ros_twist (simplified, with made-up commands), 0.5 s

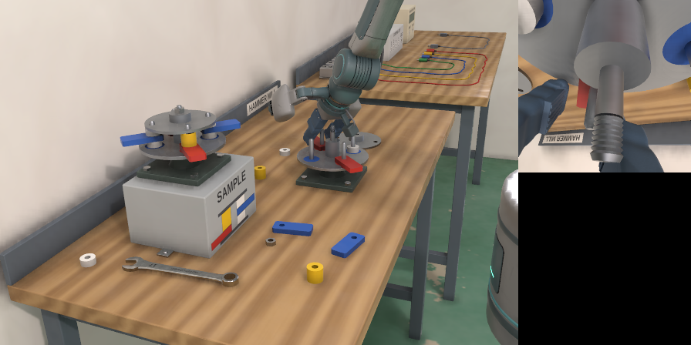R 596 -228 77, 52 -39 -76, 69 71 11, 39. Camera 174 982 530, 39 -84 -39, -91 -40 -4

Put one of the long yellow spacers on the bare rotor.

twist: {linear: {x: 0.001, y: 0.002, z: 0.044}, angular: {x: -0.02, y: -0.03, z: 0.00}}
gripper: {position: 0.039}
